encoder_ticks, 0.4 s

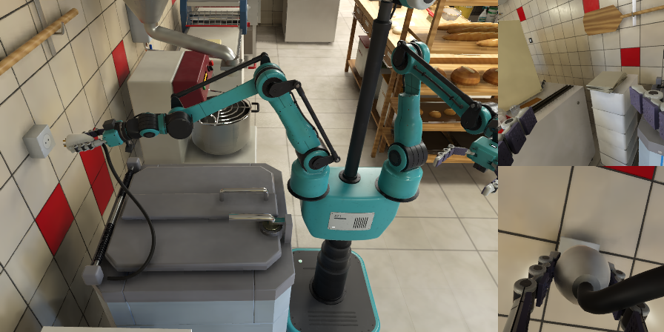R joints 79 29 112 -30 17 -148, 148 -993 486, 3 -97 -26, 100 3 0, 57. L joints 24 -18 101 86 76 93, 470 100 621, 61 -79 -7, -79 -61 4, 116. Torso joints 210. Camera 1180 -396 1206, -79 -2 -62, -2 100 0
2949,2382,3320,1703,2243,361,57,2321,1840,3196,3025,2916,3110,116,210

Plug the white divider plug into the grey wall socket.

2954,2433,3282,1709,2241,354,47,2320,1840,3196,3025,2916,3109,116,210
